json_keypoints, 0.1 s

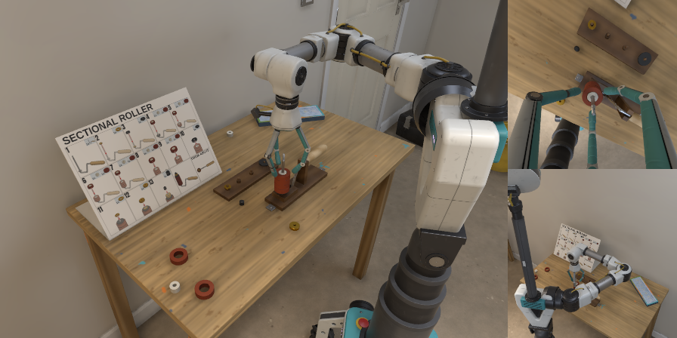R 412 -145 903, 0 0 -100, -43 -90 0, 53, tips 0 -33 199, 28 16 199, -29 16 200. Base. Camera 240 731 1555, 23 -77 -59, -96 -29 1
{"arm": {"points": [412.1, -144.8, 1022.6, 427.9, -112.3, 902.5, 396.2, -178.0, 902.7], "thumb": [0.0, -32.9, 199.3], "index": [28.5, 16.4, 199.1], "middle": [-28.6, 16.4, 199.7]}, "base": [0.0, 0.0, 0.000]}

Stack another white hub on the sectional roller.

{"arm": {"points": [419.3, -152.4, 1066.0, 432.5, -123.3, 945.9, 406.0, -182.1, 946.1], "thumb": [0.0, -27.9, 199.3], "index": [25.2, 14.8, 199.1], "middle": [-23.5, 13.9, 199.7]}, "base": [0.0, -0.1, 0.000]}
